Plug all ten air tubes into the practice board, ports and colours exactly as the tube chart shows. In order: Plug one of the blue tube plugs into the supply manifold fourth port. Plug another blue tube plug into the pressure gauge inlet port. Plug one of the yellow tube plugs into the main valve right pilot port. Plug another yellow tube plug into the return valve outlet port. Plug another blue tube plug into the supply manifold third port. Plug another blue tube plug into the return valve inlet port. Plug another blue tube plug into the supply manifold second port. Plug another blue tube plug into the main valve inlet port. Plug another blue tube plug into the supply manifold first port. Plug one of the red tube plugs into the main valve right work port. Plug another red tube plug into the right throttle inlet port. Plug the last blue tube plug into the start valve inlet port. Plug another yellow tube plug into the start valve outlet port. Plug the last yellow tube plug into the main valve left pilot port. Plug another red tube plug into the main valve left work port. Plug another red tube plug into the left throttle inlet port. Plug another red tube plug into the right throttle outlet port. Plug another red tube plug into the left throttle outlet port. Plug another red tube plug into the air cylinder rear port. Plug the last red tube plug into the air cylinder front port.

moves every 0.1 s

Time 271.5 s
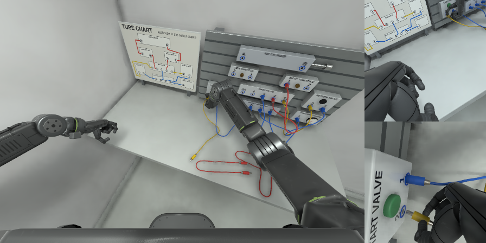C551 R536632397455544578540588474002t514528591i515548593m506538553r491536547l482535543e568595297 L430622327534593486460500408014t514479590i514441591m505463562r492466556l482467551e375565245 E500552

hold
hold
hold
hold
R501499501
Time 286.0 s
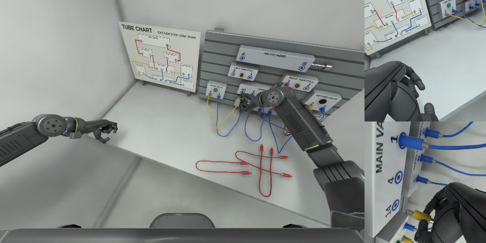C551 R573616380441522577524597491002t514528589i515548591m505537553r491536547l482535543e606593275 L430622327534593486460500408014t514479590i514441591m505463562r492466556l482467551e375565246 E500552

hold
Rt501510496i502490494
Rt500505498i501494497m500501499
R500499500
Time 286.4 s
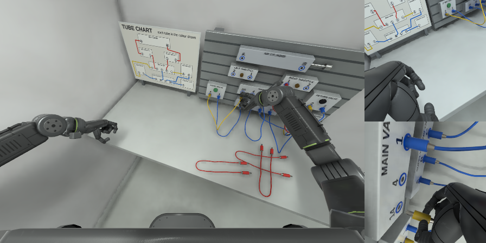C551 R573616381441522578524597491002t514528590i516548591m505538553r491536547l482535543e605593276 L430622327534593486460500408014t514479590i514441591m505463562r492466556l482467551e375565246 E500552

hold
hold
hold
R501500502496501502500
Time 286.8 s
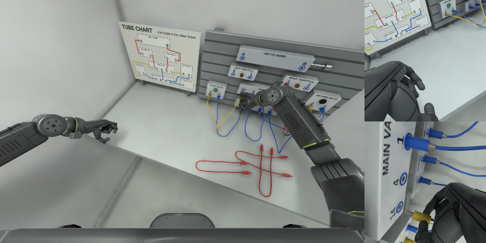C551 R573616381441522578524597491003t513527590i515548591m505538552r491536547l482535543e605593276 L430622327534593486460500408014t514479590i514441591m505463562r492466556l482467551e375565246 E500552

R502500505492502504500
R503500506492502504500
R503500506
R502499504498501501500
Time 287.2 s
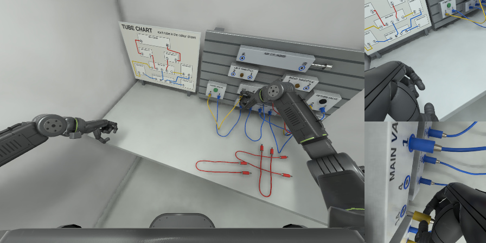C551 R574616383441526577520597484003t513527590i515548591m505538552r491536547l482535543e603592279 L430622327534593485460500408014t514479590i514441591m505463562r492466556l482467551e375565246 E500552

hold
hold
hold
R502499501
R503499502
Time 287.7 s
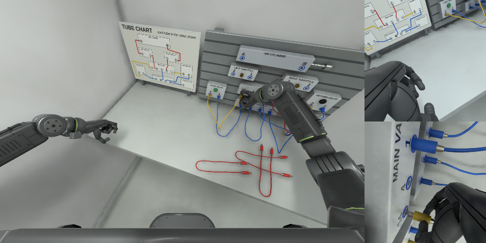C551 R574616384442526577520596483003t513527590i515548591m505538552r491536547l482535543e603592280 L430622327534593486460500408014t514479590i514441591m505463562r492466556l482467551e375565246 E500552

R504499503
R504498502
Re502495502
hold
